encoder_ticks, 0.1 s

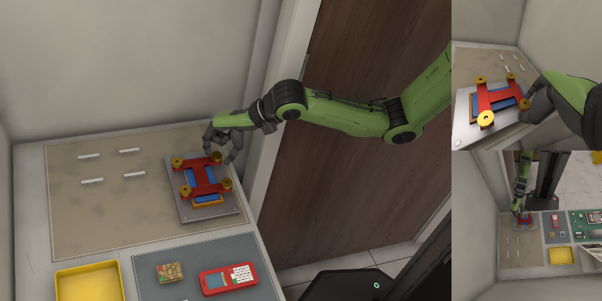R joints 3 12 107 -70 43, 524 -235 878, 18 21 -96, 83 -55 4, 20, tips 15 22 125, 15 71 125, 7 43 73, -10 41 64. Torso joints 773. Base. Camera 670 477 1706, -15 -65 -74, -99 10 11
2085,2186,3271,1246,2532,20,15,22,125,15,71,125,7,43,73,-10,41,64,773,0,0,2048

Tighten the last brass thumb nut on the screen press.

2094,2185,3270,1225,2529,20,14,22,124,15,71,125,6,43,73,-10,41,66,773,0,0,2048
